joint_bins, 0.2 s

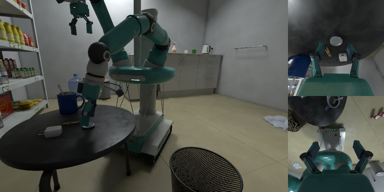R joints -23 26 91 -19 72 31, 475 -95 841, 0 0 -100, 0 -100 0, 96. L joints 1 77 51 -11 45 128, 671 121 509, 13 -21 -97, 85 53 0, 66. Torso joints 322. Camera 989 493 709, -88 -41 -25, -42 91 1

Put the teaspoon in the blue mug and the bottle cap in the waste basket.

128 128 128 128 128 128 255 128 130 125 128 129 127 176 128
